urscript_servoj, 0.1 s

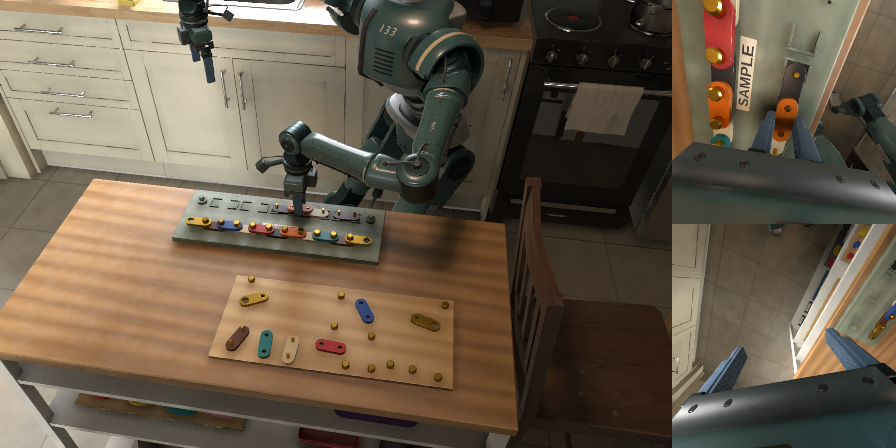R joints 112 33 -99 79 -73 97 -135, 525 -185 269, 0 0 -100, 0 100 0, 110. L joints 69 46 -79 108 -106 90 24, 430 186 45, 0 0 -100, -59 -81 0, 25. Torso joints 384. Base. Camera 838 1180 1043, -32 -63 -71, -89 46 0
servoj([1.9499, 0.5800, -1.7251, 1.3762, -1.2717, 1.6875, -2.3527]) # right
rq_move(0) # right
servoj([1.1986, 0.8005, -1.3839, 1.8812, -1.8424, 1.5688, 0.4235]) # left
rq_move(198) # left
set_torso([0.384])
set_base([0.000, 0.000, 0.0000])

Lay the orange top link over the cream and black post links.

servoj([1.1917, 0.7990, -1.3876, 1.8773, -1.8499, 1.5619, 0.4220]) # left
rq_move(255) # left
set_base([0.000, 0.000, 0.0002])
